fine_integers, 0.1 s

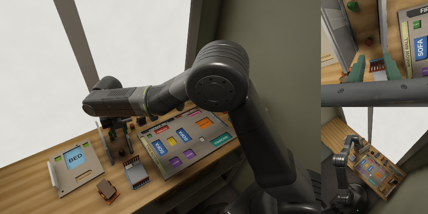R 593 305 155, 0 0 -100, -22 -98 0, 34. Base. Camera 130 400 731, 60 -38 -70, -55 -84 -2
59329,30469,15454,-31223,3404,16,3429,0,0,0

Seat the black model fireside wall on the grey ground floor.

61265,29360,15640,-31222,3404,19,3429,-3,8,-1
